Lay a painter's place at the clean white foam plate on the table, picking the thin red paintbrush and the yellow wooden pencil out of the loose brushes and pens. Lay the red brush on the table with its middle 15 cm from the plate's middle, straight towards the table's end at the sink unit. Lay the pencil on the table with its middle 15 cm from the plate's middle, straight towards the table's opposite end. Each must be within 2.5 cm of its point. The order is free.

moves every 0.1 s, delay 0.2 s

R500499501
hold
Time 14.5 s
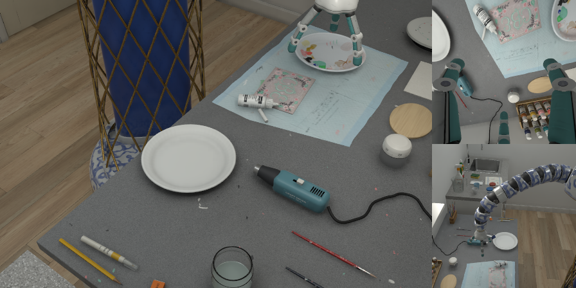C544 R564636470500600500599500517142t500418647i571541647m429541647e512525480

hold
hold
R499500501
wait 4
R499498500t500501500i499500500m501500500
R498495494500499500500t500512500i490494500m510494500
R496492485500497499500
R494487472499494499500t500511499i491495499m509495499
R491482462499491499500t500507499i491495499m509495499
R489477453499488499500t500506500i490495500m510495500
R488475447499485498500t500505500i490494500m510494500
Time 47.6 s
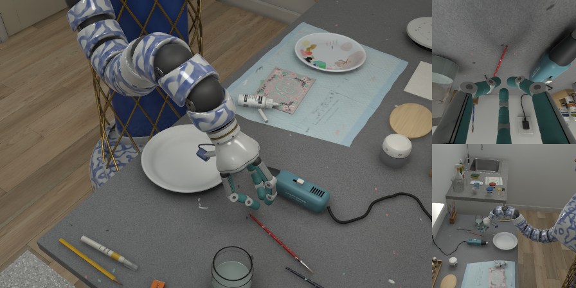C544 R525675392547583470582472550014t500484647i513507646m487507646e457649459

hold
hold
Rm499501500
Rt500489504i510506504m490506504
Rt500467507i529517507m471517507
Rt500445503i547527503m453527503
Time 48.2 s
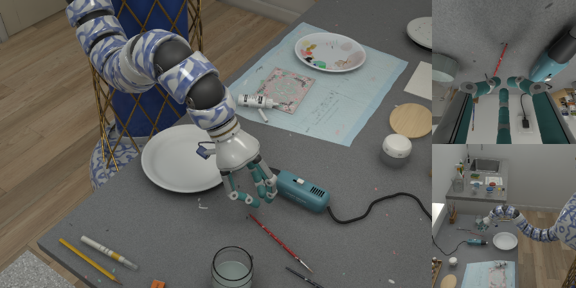C544 R525674392547583470582472550015t500484647i513507646m487508646e457648459

Rt500447496i548528496m452528496
Rt500463493i534520493m466520493
hold
hold
hold
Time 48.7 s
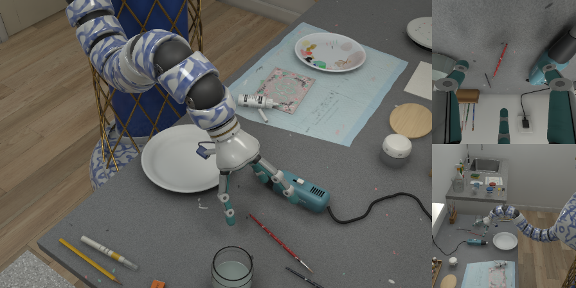C544 R525674392547583470582472550139t500421648i567538648m433539648e457648459

hold
R501500500500500501500t500507500i494496500m506496500
R502502499501499502500t500513500i489494500m511494500
R503503499501499503500i490494500m510494500
R503504499502498505500t500509499i490495499m509495499
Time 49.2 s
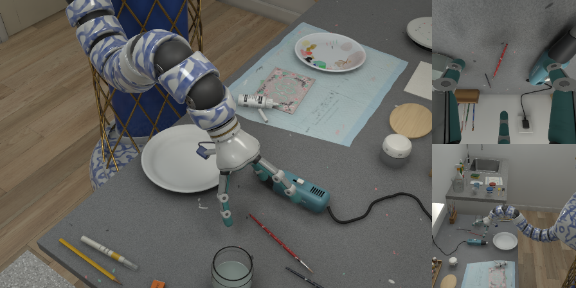C544 R525674392547583470582472550140t500422647i567539647m433539647e457647459

R503505499502498507500t500506500i490494500m510494500
R503505498503497508500t500505500i490494500m510494500
R503505498504497509500t500505500i489494500m511494500
R503503497504497509500t500507500i490494500m510494500
R504502497504497510500t500508500i490494500m510494500
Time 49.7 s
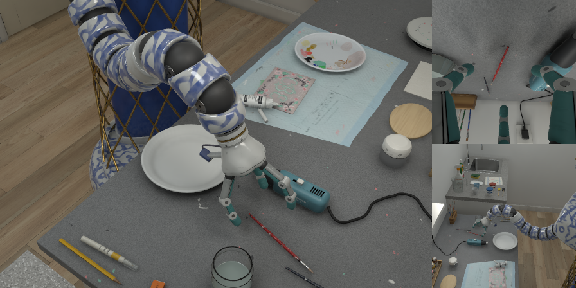C544 R526677391540588474583477552106t500435647i551530647m449530647e460644456

R504503498504496510500t500509500i490494498m510494498
R504504499504496510500t500509500i490494494m510494494
R503502498504496509500t500509499i490494490m510494490
R503503498504496510500t500509500i489494488m511494488
R503504498505496510500t500511494i490494491m510494491
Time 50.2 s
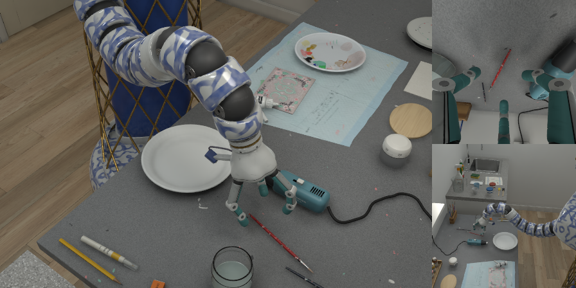C544 R527678390528594482582486555074t500448647i536520643m464521643e467636450

R504503498505496509500t500512491i490494495m510494495
R503503498505497509500t500512488i491495498m509495498
R504503498504496509500t500513491i495497500m505497500
R503504499505496509500t500510494i496498500m504498500
R504502497504496509500t500507497i496498500m504498500
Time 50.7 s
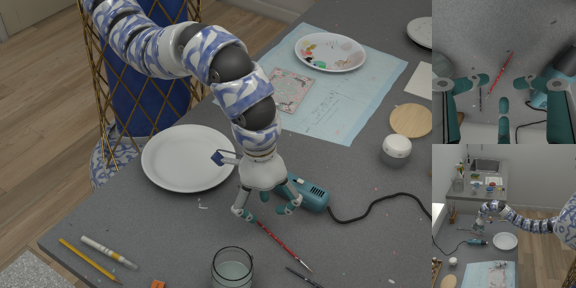C544 R528681388515598491580493559039t500465637i521512632m479512632e476627445

R502504498505497509500t500505499
R503503498504497508500t500505500
R503503499503497506500t500506500
R502504499502498504500t500503499i498499499m502499499
R502502498501499502500t500506497i493496495m507496495
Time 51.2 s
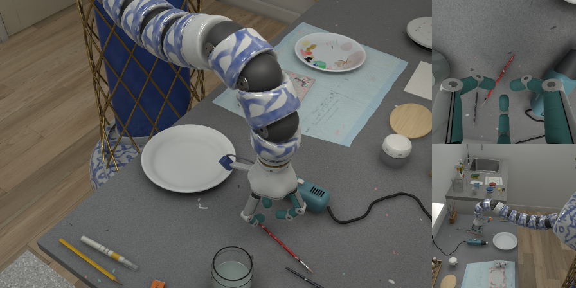C544 R529683388503600498577499563025t500476633i517510632m483510632e485616441

R501502500t500501499i498498499m502498499
Rt500504498i494497497m506496497
R500500501t500500502i504502503m496502503
Rt500500502
hold
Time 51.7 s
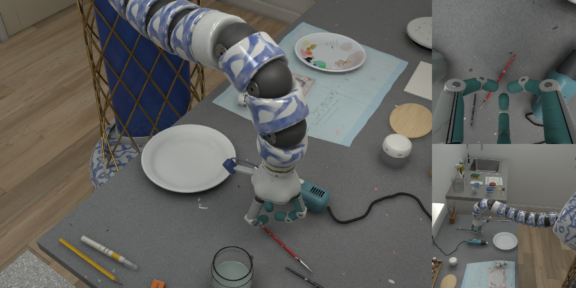C544 R530684387500600500577500564014t500482630i512507630m488506630e489611439

R500501501
R500507500
R500514500
R499522500
R499526500500501500500
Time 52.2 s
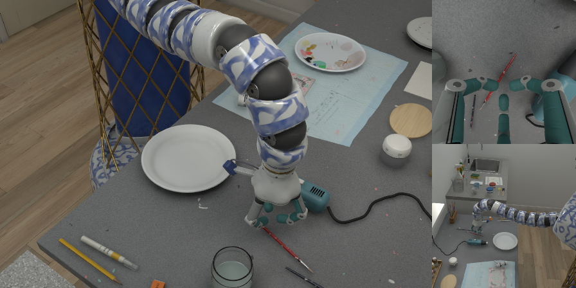C544 R530686387500600500577500564021t500481633i516509632m484509632e489611439

R500523500
R500516501
R501508501
hold
hold
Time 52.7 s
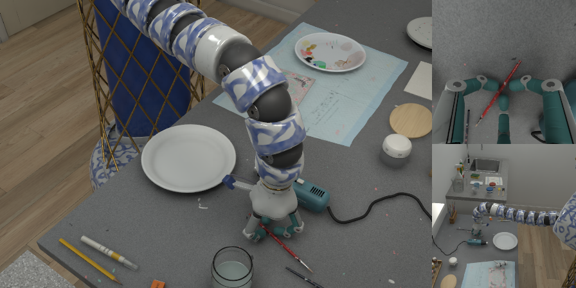C544 R529695387500600500577500564021t500481633i516509632m484509632e490612438

Rt500505500i496498500m504498500
hold
Rt500505500
R500500501t500504500i496498500m504498500
Rt500503501i496498501m504498501
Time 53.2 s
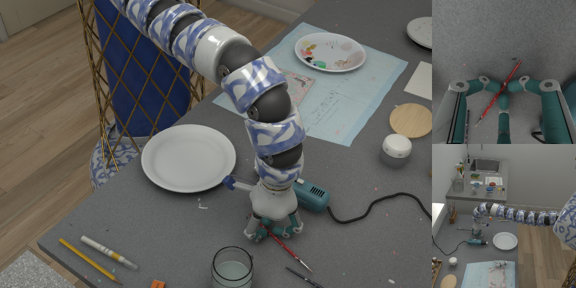C544 R530695387500600500577500564014t500486632i513508632m487508632e490613438

Rt500503501
Rt500499500i496498500m504498500
Ri496497500m504497500
Ri496497500m504497500
Ri496497500m504497500
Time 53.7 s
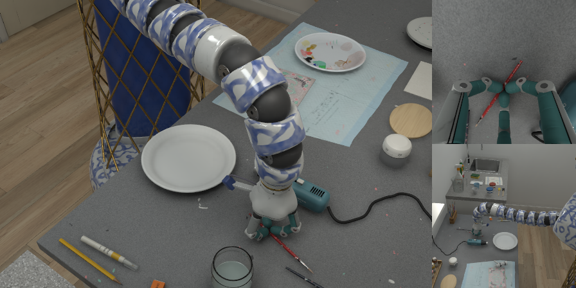C544 R530695387500600500577500564006t500488633i509506633m491506633e490613438

Rt500501500i499499499m501499499
Rt500503498i497498497m503498497
Rt500504498i496498496m504498496
Rt500504498
hold
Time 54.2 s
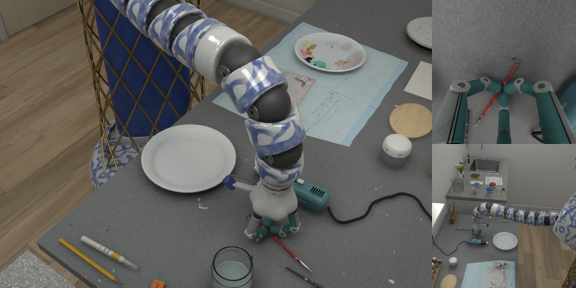C544 R530695387500600500577500564003t500487632i507504632m493504632e490613438

hold
R500498501
R500493501e502490500
R500485501e502482500
R500475501e502475500
R500469501e500473499
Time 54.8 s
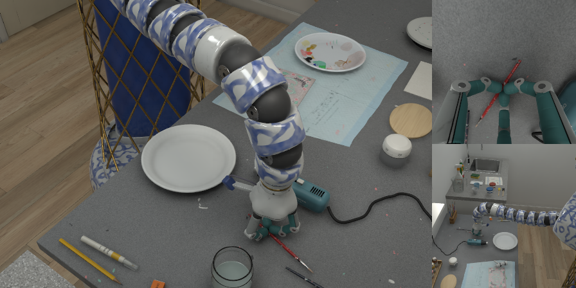C544 R529695387500600500577500564003t500488632i507504632m493505632e490612438

R500470501e500472499
R500471501e501471499
R500473501e501471499
R500474501e501471499
R500473500e501471498
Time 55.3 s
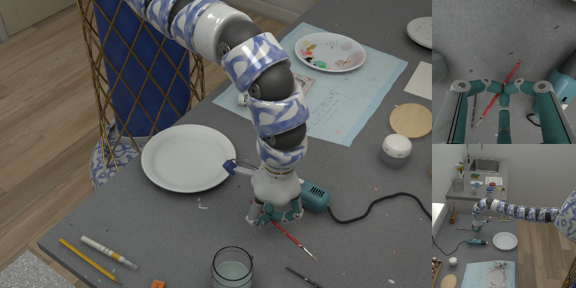C544 R530683387500600500577500564003t500488632i507504632m493505632e490602439

R500475500e501473498
R500477501e501475499
R500479501e501475499
R500483501e501475498
R500489501e501482498
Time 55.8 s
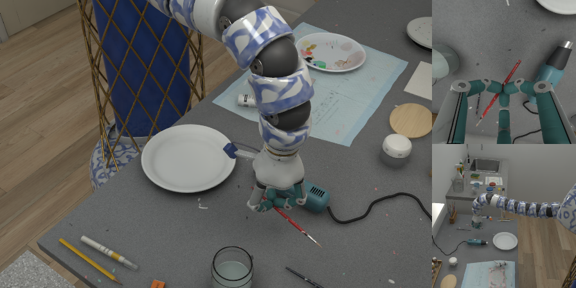C544 R530673387500600500577500564003t500488632i507504632m493505632e490591439

hold
hold
hold
hold
R492500503500499500500e495509504
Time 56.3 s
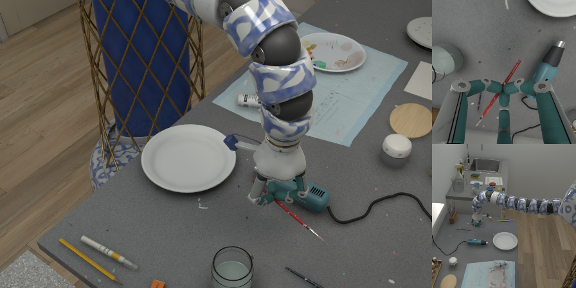C544 R530668387500600500577500564003t500488632i507504632m493505632e490585438

R484502506e489520509
R475504509500497500500e480529513
R469506511500496500500e473531513
R464506512500495500500e467528512
R459507513500495501500e461527511
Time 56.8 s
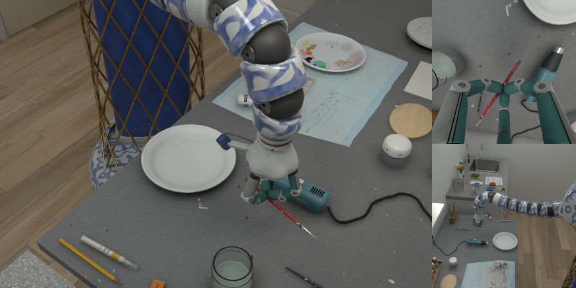C544 R525669388500600500576500565003t500488632i507504632m493505632e486591441

R455508515500495501500e456523510
R452509516500494501500e450519510
R451508516500494500500e447512508
R450507516500494500500e442508507
R450507516501494500500
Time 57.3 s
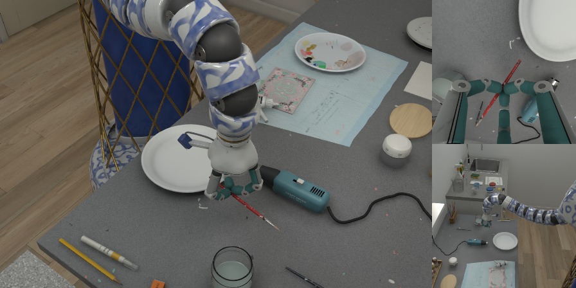C544 R507673393500600500571500570003t500488632i507504632m493505632e468604446

R451507516500493500500
R448510518501493501500
R444511520501493501500
R442511520501494500500
R442514520501495500500
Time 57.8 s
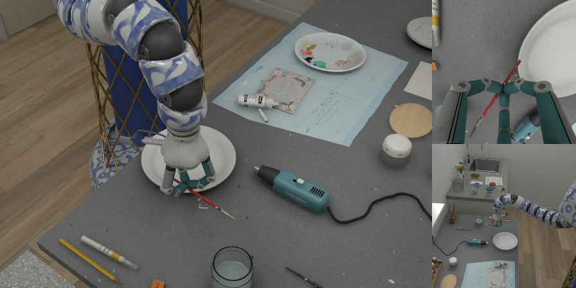C544 R485676400500600499564501577003t500488632i507504632m493505632e440609448

R449522517e442513510
R457531514e456516512
R474534509e475518511
R486532505e490517508
R496525502
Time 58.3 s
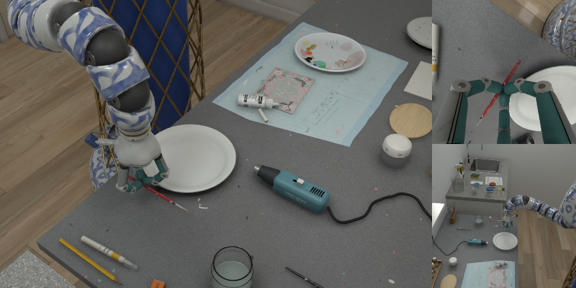C544 R462684408499600499558501581003t500488632i507504632m493505632e413616452

R500517501
hold
R500503501500500500500
hold
hold
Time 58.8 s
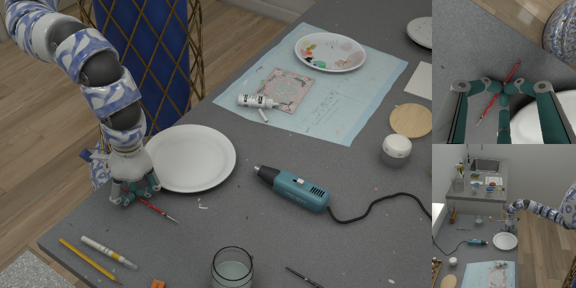C544 R458695409499600500558500581003t500488632i507504632m493505632e411621455

hold
Rt500501499i499499498m501499498
Rt500497500i505503500m495502500
Rt500494501i509505501m491504501
Rt500493501i509505501m490505501
Rt500496501m493504501
Rt500498500m497502500
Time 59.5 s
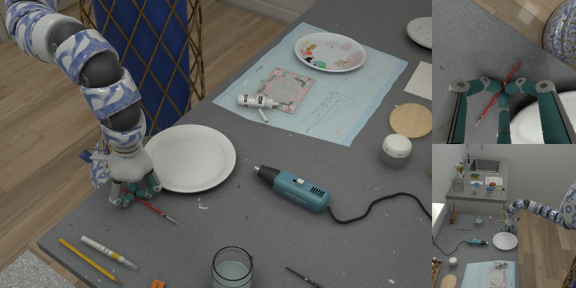C544 R458695409499600500558500581010t500485632i510506632m490506632e411622455

hold
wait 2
R501494501
R500487500
R499476499
R497468495
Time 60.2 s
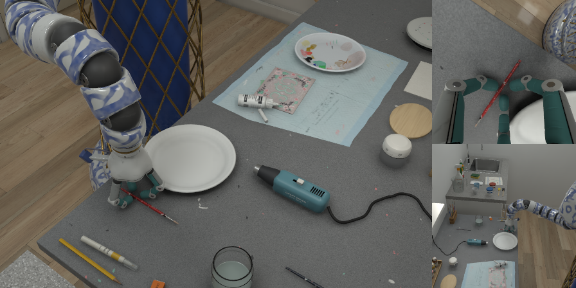C544 R458695409499600500558500581022t500481633i516510633m483510632e411621454

R490465485500499499500
R481468473499499498500
R471479463499499497500
R467488456499500496500
R465495453499500495500
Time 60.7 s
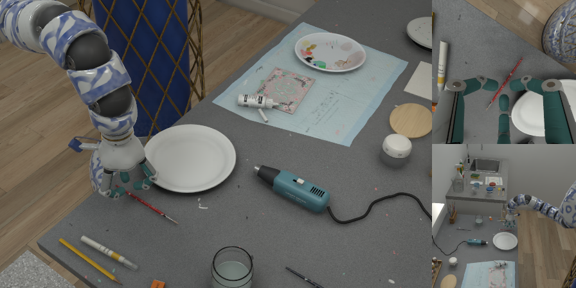C544 R455683404501600500558500582022t500481633i516510633m483510632e408614451

R465498453499500495500
R467502457498500495500
R471503461498500496500
R478508472498500497500
R486511484498499498500
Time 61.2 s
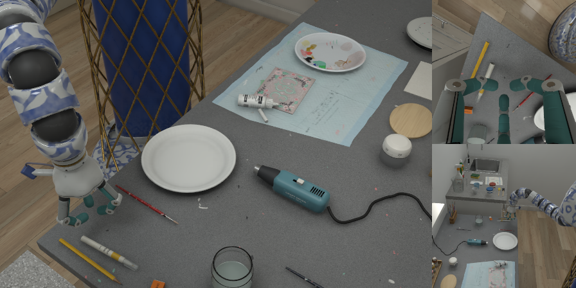C544 R440680384508600499557496582022t500481633i516510633m483510632e405611443

R494509493
hold
hold
hold
hold
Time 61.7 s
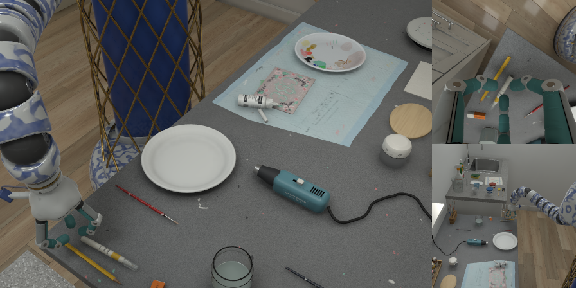C544 R434684376512599498557495582022t500481633i516510633m483510632e405611440

hold
R501507499500501500500
R501515496
R501523495
R500526496500501500500
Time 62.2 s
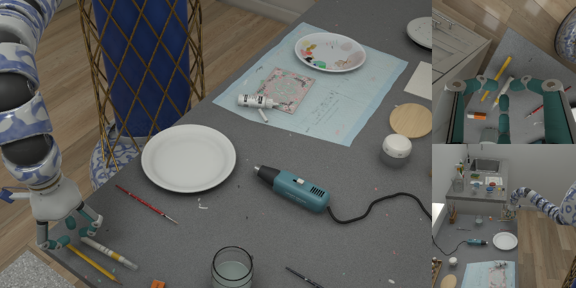C544 R434685375512599498557495582022t500481633i516510633m483510632e405612440

R500524498
R501518500
R501510501
hold
hold
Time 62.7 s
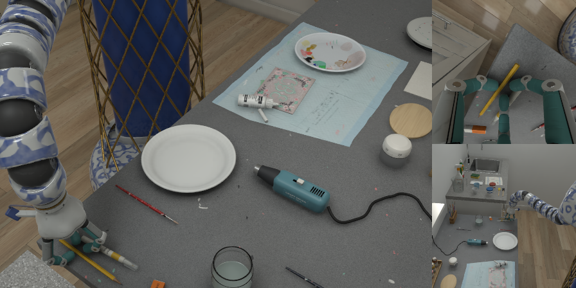C544 R435695374512599498558495582022t500481633i516510633m483510632e410616439

Rt500506500i496497500m504498500
R499501501
Rm504497500
Rt500504501i497498501m504497500
Rt500503501i497498501m504497500
Rt500498500i497498501m504498500
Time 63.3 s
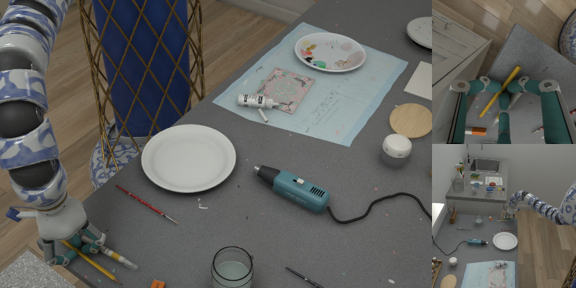C544 R435695373512599498558495582013t500486632i512507632m487508633e410617439

Ri496497500m505497499
Ri496497500m505497499
Ri496497500m505497499
Ri496497501m504497500
Ri500499500m501499499
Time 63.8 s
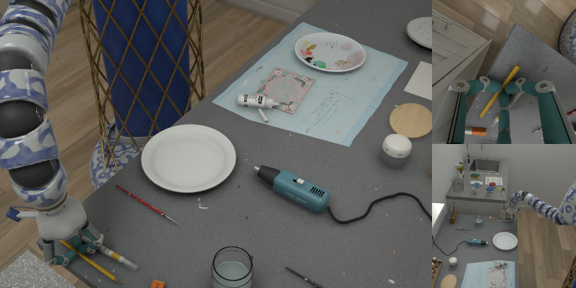C544 R435695373512599497558495582006t500485632i508505632m492505633e410617439

Rt500503499i498498498m503498497
Rt500504498i497498496m505498495
Rm505498496
hold
hold
R499498502e500498500
